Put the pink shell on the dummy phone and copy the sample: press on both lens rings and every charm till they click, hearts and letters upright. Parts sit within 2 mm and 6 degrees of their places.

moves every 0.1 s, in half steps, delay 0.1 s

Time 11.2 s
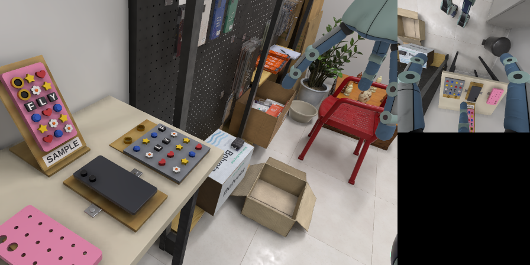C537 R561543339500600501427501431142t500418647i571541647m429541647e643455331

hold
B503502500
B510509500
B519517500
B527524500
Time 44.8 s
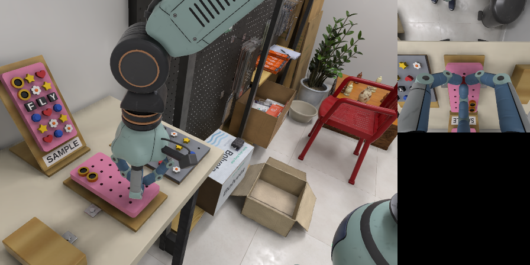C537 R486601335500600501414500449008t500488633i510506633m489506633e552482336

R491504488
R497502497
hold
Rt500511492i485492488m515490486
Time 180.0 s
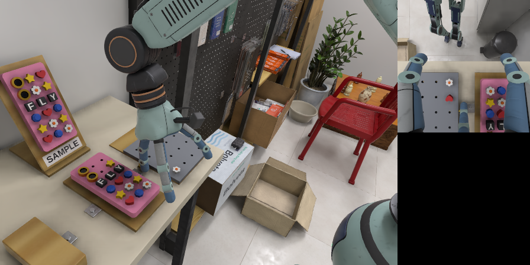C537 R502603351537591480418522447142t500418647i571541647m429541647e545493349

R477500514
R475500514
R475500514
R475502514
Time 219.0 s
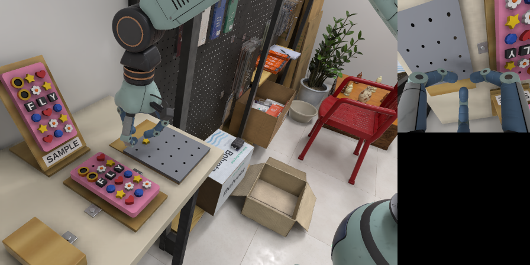C537 R481605377500600499403500477026t500479633i518511633m482510632e548493356

R513524522502512500500
R506514509
R501504504500502500500
hold
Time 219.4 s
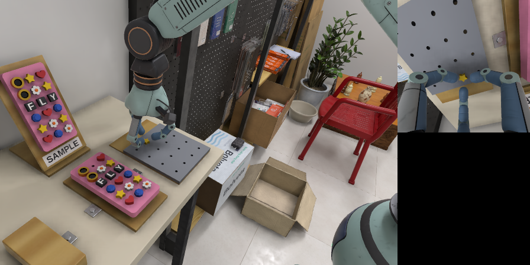C537 R483609381500600500401500484026t500479633i518511633m482510632e548494357

R500500500
hold
hold
R502508500t500506500i496498500m504498500
R502516500
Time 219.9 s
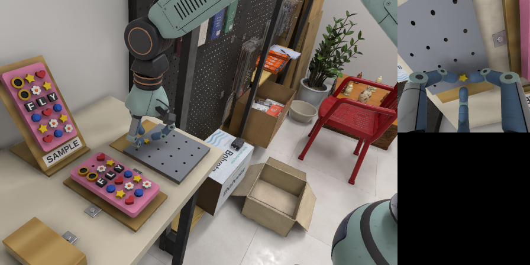C537 R483610381500600500401500485024t500480633i518510633m482510632e548494358

R502514500i496498500m504498500
Rt500504500i496497500m504498500
Rt500504500i496497500m504498500
Rt500499500i496497500m501500500
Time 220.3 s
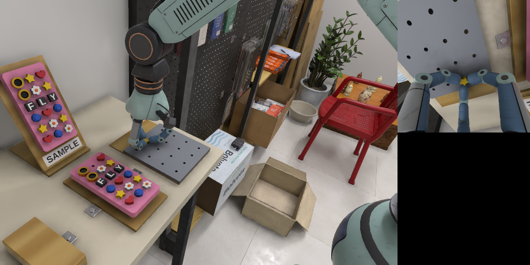C537 R483612381500600500401500485014t500486633i513507633m486508633e547495358

Ri495498500
Rt500501499i499500499m502499499
Rt500505497i495498496m506496496
hold
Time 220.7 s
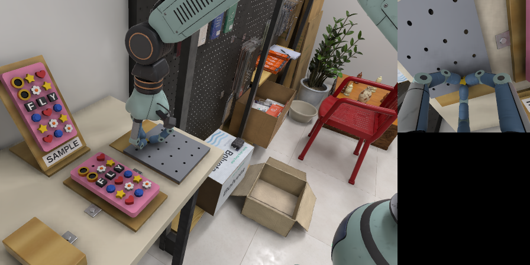C537 R483612381500600500401500484012t500485632i511506633m487508633e547495358

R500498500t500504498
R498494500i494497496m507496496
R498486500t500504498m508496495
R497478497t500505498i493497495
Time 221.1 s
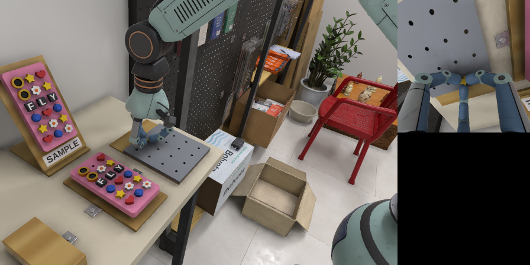C537 R483611381500600500401500485012t500486632i511506633m487508633e547495358

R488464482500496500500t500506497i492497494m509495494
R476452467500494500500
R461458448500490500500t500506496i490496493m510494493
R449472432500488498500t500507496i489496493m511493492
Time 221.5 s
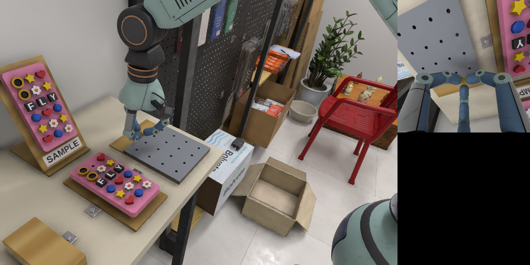C537 R480602376500600500402500481011t500487632i512505633m487508633e548492355

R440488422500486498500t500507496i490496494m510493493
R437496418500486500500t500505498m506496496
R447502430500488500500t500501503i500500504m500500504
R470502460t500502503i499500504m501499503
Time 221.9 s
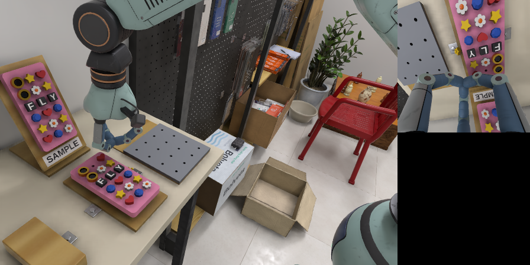C537 R467600360501600500404501472000t500492630i506503629m493504630e543495347

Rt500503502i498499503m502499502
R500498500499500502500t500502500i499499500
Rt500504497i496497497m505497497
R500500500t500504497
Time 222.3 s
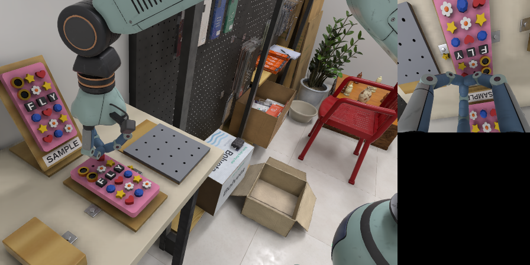C537 R465600357500600500405500470000t500492634i506504634m493504634e541497344

R498500500500498500500t500503497m504498497
R494498499500494500500t500500498i499500498m501499498
R489496498500488500500t500495499i504503499m496502499
R483496498500482500500t500493499i507504499m494504499
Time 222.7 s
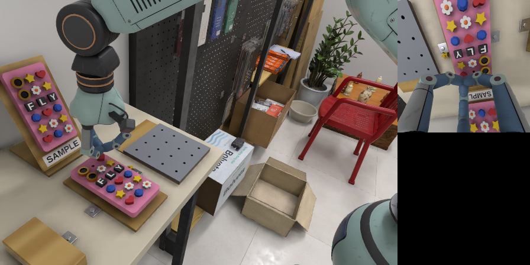C537 R464600356500600500406500467000t500492633i507504633m493504633e540498344

R481494498500478500500t500494500i506504500
R481494498500478500500
R484494500500482502500
R487496499500488502500
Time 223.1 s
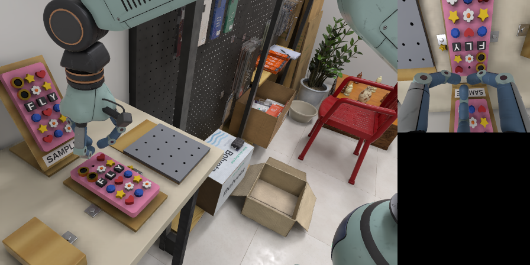C537 R460598356500600500412500452014t500485633i513508632m487508632e538501344

R494498499500492500500
hold
hold
R500500500
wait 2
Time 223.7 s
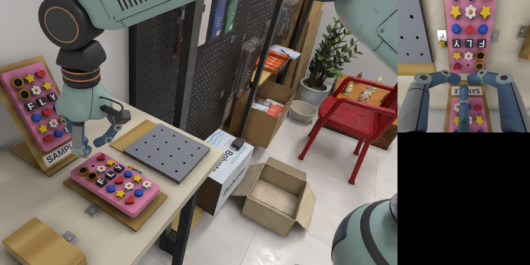C537 R459598356500600500414500449014t500485633i513508632m487508632e538502344

R504504501t500505500i496497500m504497500
R511506504
R515510505t500502500i498499500m502499500
R517514504t500504497i494497496m506497496
R517518504t500500499i499500500m501500500
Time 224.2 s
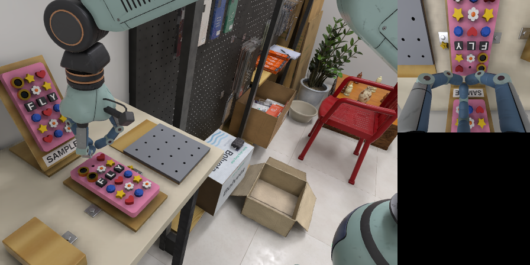C537 R461599356500600500414500449006t500489633i510506633m490506632e539501344

R513518503t500504498i495497497m505497497
R509516502t500506497i493495495m507496495
R504512501t500499502i501500502m499500502
Rt500498502m498501502
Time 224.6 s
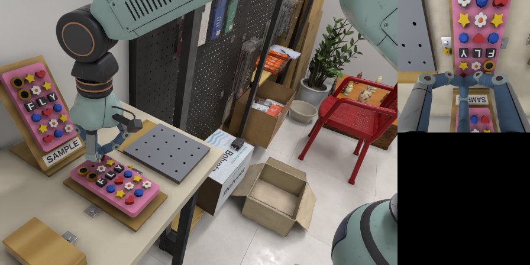C537 R464603357500600500414500449000t500492631i507503631m493504631e539500345

R500502500i502502502
hold
hold
R500504500
R500510500
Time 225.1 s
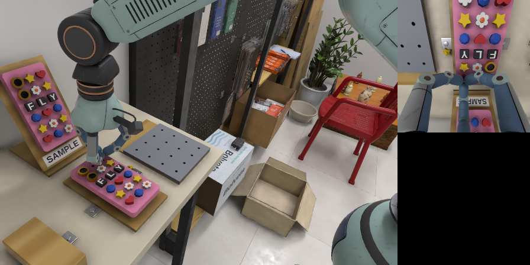C537 R464604357500600500414500449004t500490633i509505633m491505632e539500345

R500522500
R500532500
R500538500
R500536500i500501501
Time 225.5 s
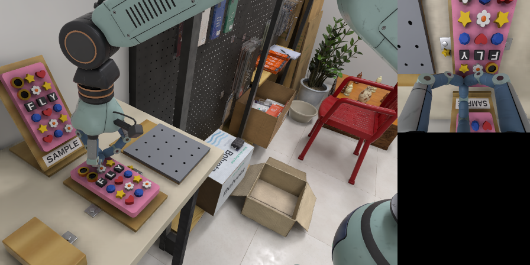C537 R464606357499600500414499449003t500491630i509505631m492505630e538501345

R500510500t500501500i496498499m503498499
R501486496t500505498i491495496m508495496
R508480471t500510494i486492489m513492489
R515484451i487493490m512493490
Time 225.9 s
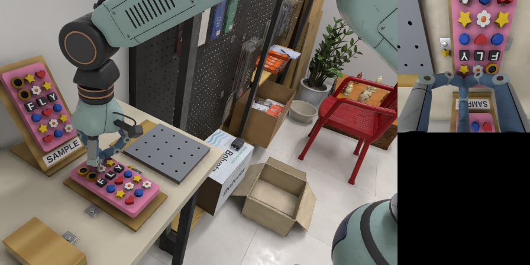C537 R464605357500600500414500449001t500491630i507504630m493504630e539501345

R513498458t500497503i503502503m497502503
R506510480
R501526494t500497502
R500536500
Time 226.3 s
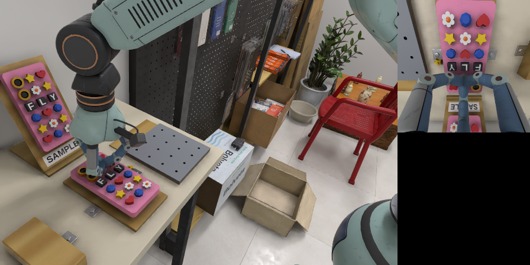C537 R466604349500600500414500449002t500491632i508504632m492504632e540497341

R502538500m499501501
R500536500t500499501i501501501
R500512500t500502500i497498499m504498499
R500486500t500506498i491495495m509495495
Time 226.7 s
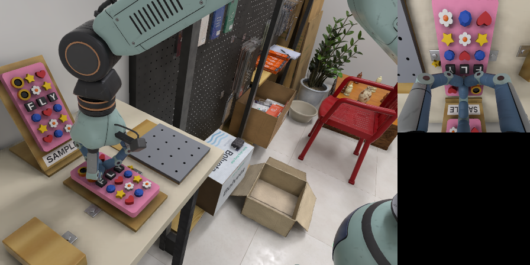C537 R466606349499600500414499449003t500490630i508505630m492504630e539498341

R500480500t500511494i485491489m515492489
Rt500510493m515493488
Rt500497503i503502503m498503503
Ri503502503
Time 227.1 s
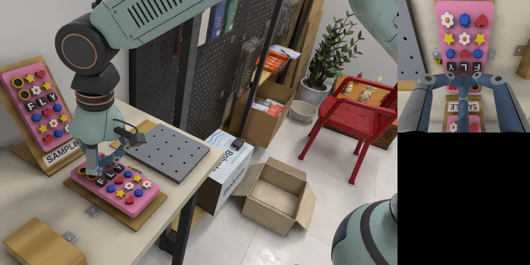C537 R466603349500600500414500449000t500493630i506503630m494503630e540497341

R500500500
hold
R502496500t500488500i511506500m489506500
R504492501500500498500t500477501i521512502m479512502
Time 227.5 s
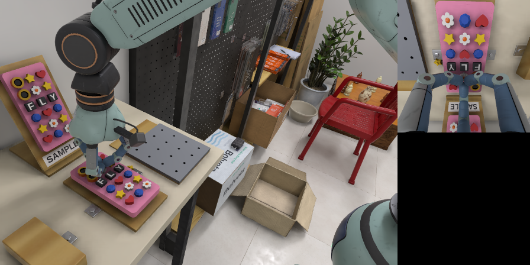C537 R466603349500600500414500449004t500490633i508505632m492505632e540497341

R508486500499500496500t500476508i528516514m471516514
R513482501497500497500t500467513i530517513m467519514
R515478501497500495500t500465511i533519510m469518509
R515476503497500495500t500460506i535520503m466520502
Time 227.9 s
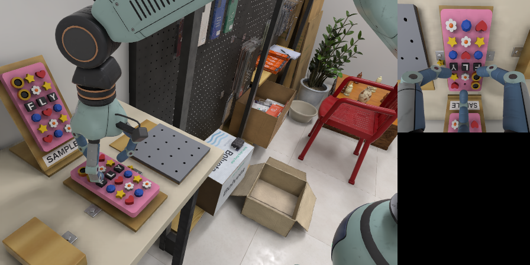C537 R468600349502600499414501449076t500456644i540523645m459524646e542494342

R515474503497500495500t500472502i526515500m475515500
R516474500497500495500t500481500i515509499
R516474500497500495500t500492499
R516474500496500493500m499500500
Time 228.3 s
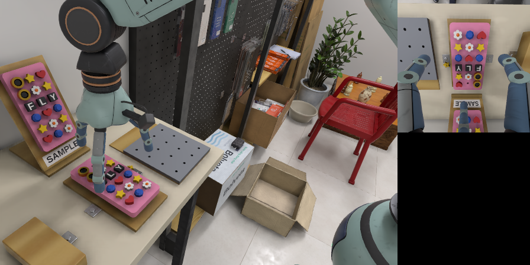C537 R471595349505600497414503449142t500421648i570540647m430541647e544492342

R516480500496500493500
R515488503497500495500
R515494503497500495500
R516498500497500495500
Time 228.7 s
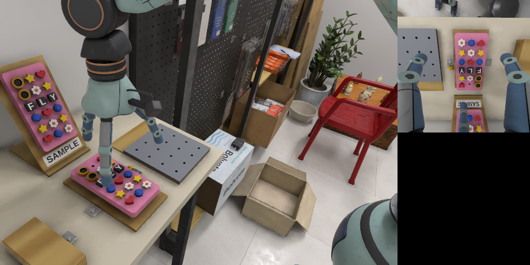C537 R475591350510599494414505449142t500418647i571541647m429541647e546490343

R516500500497500495500
R517500502497500495500
R515500503498500492500
R515500501498500492500
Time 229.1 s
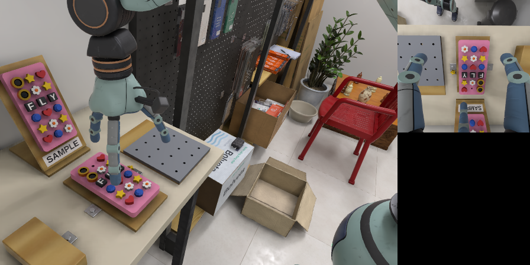C537 R479590350514599492415507449142t500418647i571541647m429541647e546489343

R515502501497500495500
R517500502497500495500
R517500502497500495500
R516500500497500495500
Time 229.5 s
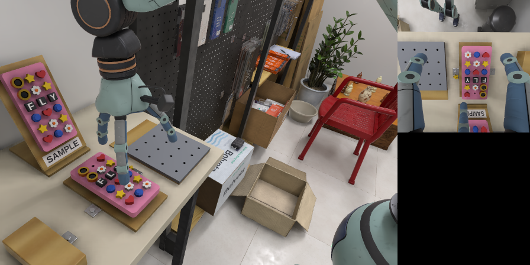C537 R482590350518598490415511448142t500418647i571541647m429541647e547489344

R516500500497500495500
R516500500497500495500
R517502502497500495500
R515502503497500495500
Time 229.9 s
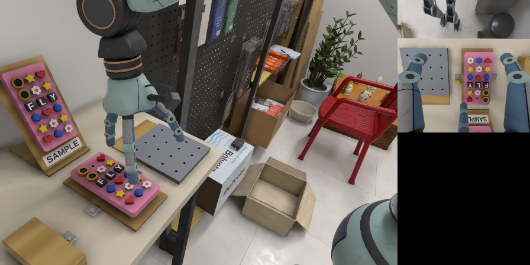C537 R486590350522597487415513448142t500418647i571541647m429541647e547489345

R515500503497500495500
R516500500496500493500
R516500500497500495500
R515500501497500495500
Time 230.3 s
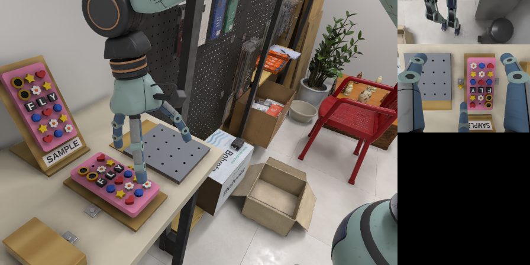C537 R490591351526595485416515448142t500418647i571541647m429541647e548489346

R515500501497500495500
R514500499497500495500
R513500495497500495500
R513500495496500493500
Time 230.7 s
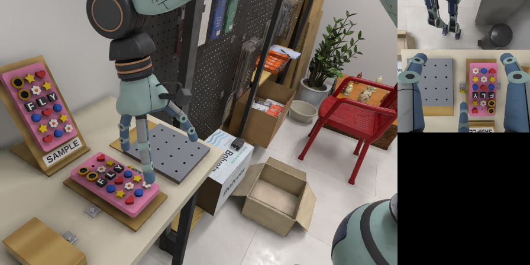C537 R493591350530594483417517448142t500418647i571541647m429541647e548489347

R513500493
R511500493497500495500
R511500493497500495500
R509502496497500495500
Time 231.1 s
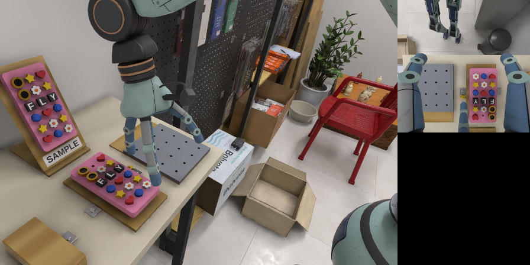C537 R496590349534592480417519447142t500418647i571541647m429541647e548489347

R507500496
R503500497500500498500
R501502498500500498500
R502508500
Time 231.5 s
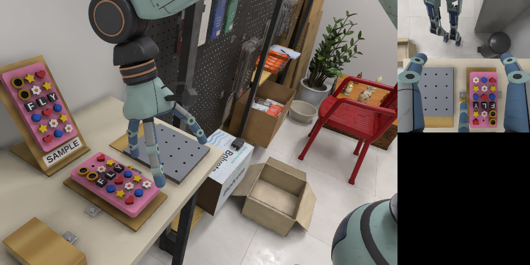C537 R497590348536591479418521447142t500418647i571541647m429541647e548489347

R500512500
R500514500
R500516500
R500520500
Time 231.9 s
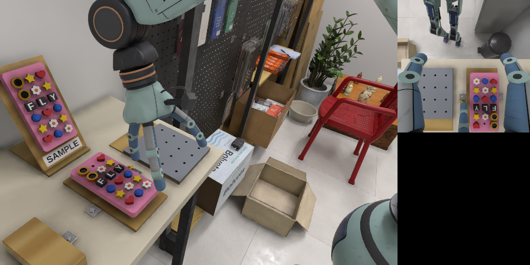C537 R497593348537591479418521447142t500418647i571541647m429541647e547490347

R500520500
R500516500
R500512500
R500510500
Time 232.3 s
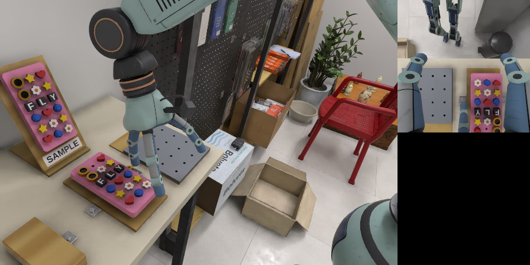C537 R497597348537591479418521447142t500418647i571541647m429541647e545492347

R500506500
hold
hold
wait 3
R500508500
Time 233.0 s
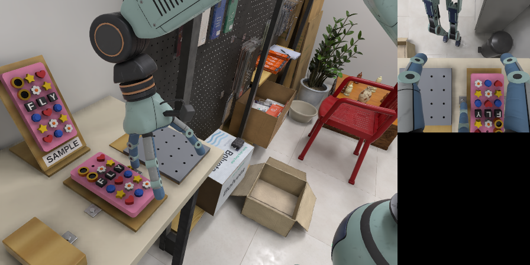C537 R497598348537591479418521447142t500418647i571541647m429541647e545493347

R500516498
R498518499
R496516501
R494510501
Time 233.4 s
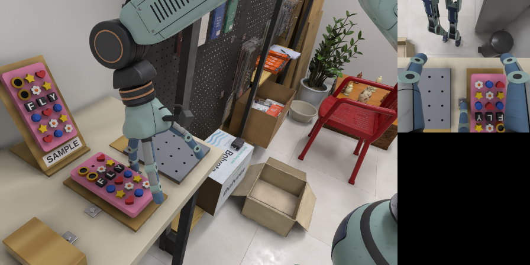C537 R497601348537591479418521447142t500418647i571541647m429541647e544494347

R495504503
R495500503
R493500506
R492502508
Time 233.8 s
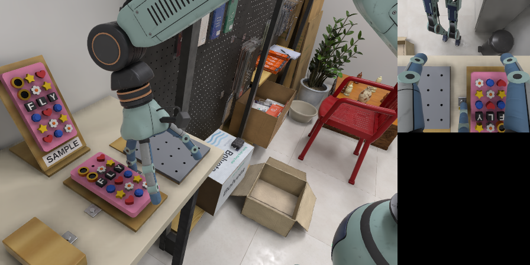C537 R496602348537591479418521447142t500418647i571541647m429541647e543496348

R492502508
R492502508
R492504508
R490504511
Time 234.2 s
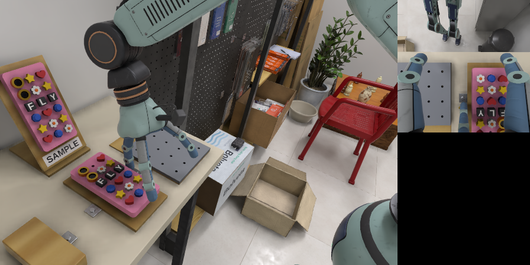C537 R494602350537591479418521447142t500418647i571541647m429541647e542497348

R488502511
R486502511
R485502514
R485500516
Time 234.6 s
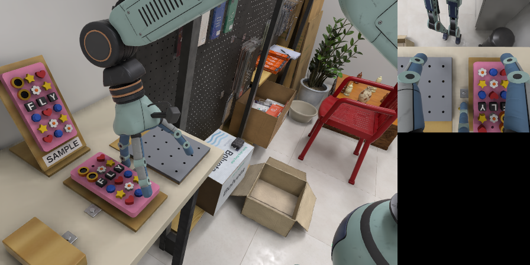C537 R491603353537591479418521447142t500418647i571541647m429541647e540500349

R484500518
R484500518
R484500518
R485502516
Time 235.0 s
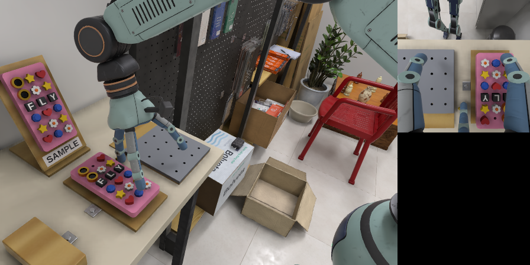C537 R488603356537591479418521447142t500418647i571541647m429541647e539504351

R485502516
R487500513
R492500508
R495500505
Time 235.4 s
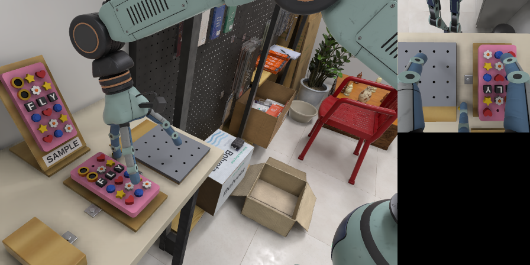C537 R485603360537591479418521447142t500418647i571541647m429541647e537508352

hold
R500500500
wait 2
R497500503
R492500508
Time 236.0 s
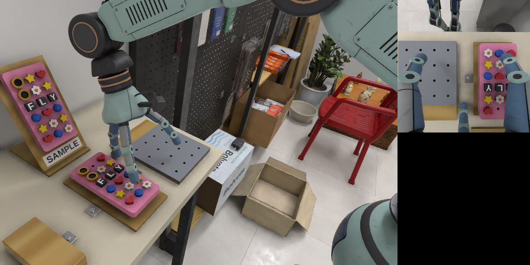C537 R485603360537591479418521447142t500418647i571541647m429541647e537508353

R488500511
R488500511
R488502511
R488502511
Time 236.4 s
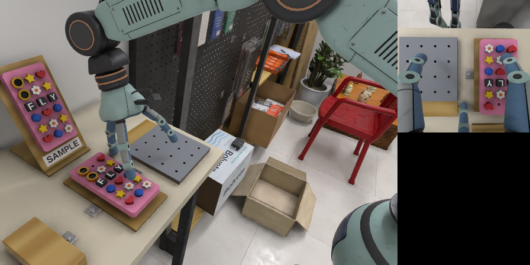C537 R482603362537591479418521447142t500418647i571541647m429541647e536511353

R486500510
R486500510
R488500509500500500500m497499499
R488502509
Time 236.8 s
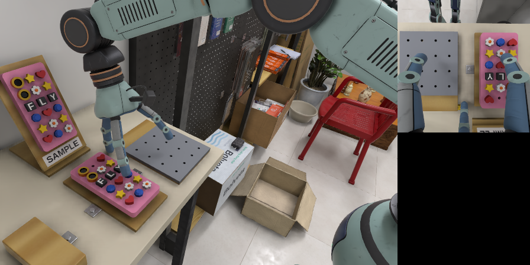C537 R479603364537591479418521447142t500418647i571541647m431542647e534516354

R488500509m496499499
R490500509
R492502508m495498499
R495502505
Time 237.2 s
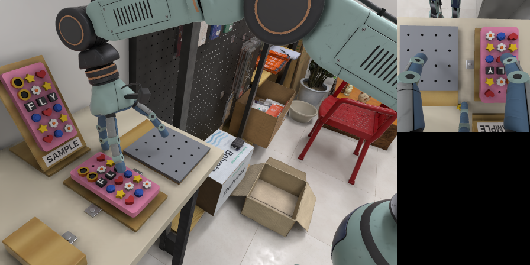C537 R477603365537591479418521446142t500418647i571541647m430542647e533519355

R498500500
R501500496
R500502490m495497499
R495502489m496497499
